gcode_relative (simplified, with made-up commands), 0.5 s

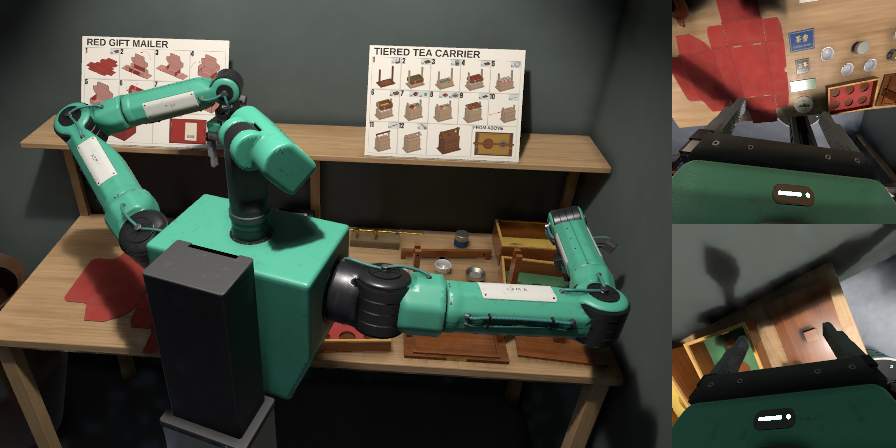R 579 -639 919, 1 -35 -94, -100 -1 0, 110. L 423 251 1183, 0 0 -100, 0 -100 0, 110. Base. Camera -713 -457 1868, 78 30 -55, 36 -93 1

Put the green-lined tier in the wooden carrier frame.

T1 G91 G1 X14.6 Y16.0 Z-9.5 A4.5 B0.4 C2.3 S70.0
T2 G91 G1 X-0.4 Y-0.2 Z0.2
